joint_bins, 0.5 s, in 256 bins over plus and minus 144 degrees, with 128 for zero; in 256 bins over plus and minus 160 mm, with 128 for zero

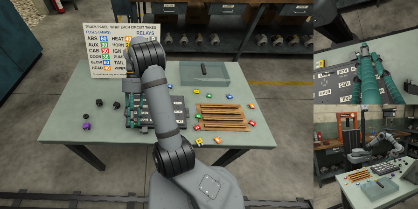R joints -53 32 43 86 -23 116 128, 337 286 61, -71 1 -70, -34 87 36, 35. Torso joints 621. Base. Head 2 54. Camera 13 171 646, 59 2 -81, 3 -100 0

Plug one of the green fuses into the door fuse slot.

129 127 126 128 126 131 127 50 128 128 128 128 128 128
